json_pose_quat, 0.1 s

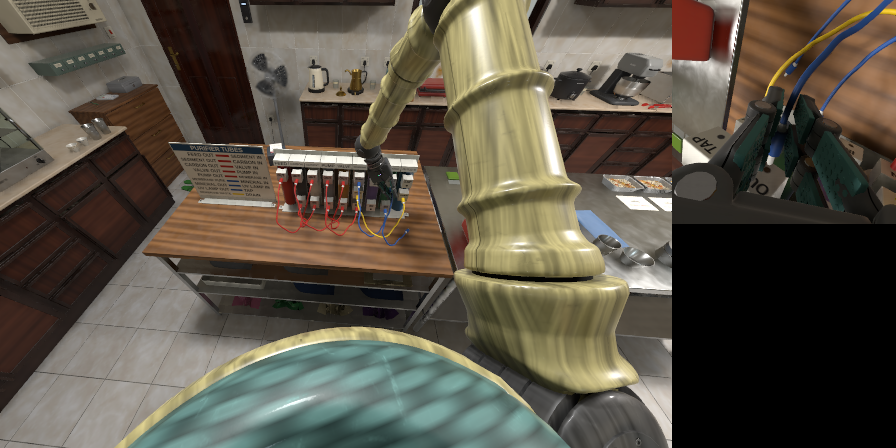R 739 -447 234, -19 -47 -86, 32 80 -51, 13. Base. Head -17 48. Camera 126 -24 826, 64 -20 -74, -29 -96 0
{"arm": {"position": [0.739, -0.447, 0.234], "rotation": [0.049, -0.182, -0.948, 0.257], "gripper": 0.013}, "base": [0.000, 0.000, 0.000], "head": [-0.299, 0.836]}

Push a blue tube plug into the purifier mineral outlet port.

{"arm": {"position": [0.744, -0.450, 0.235], "gripper": 0.000}}
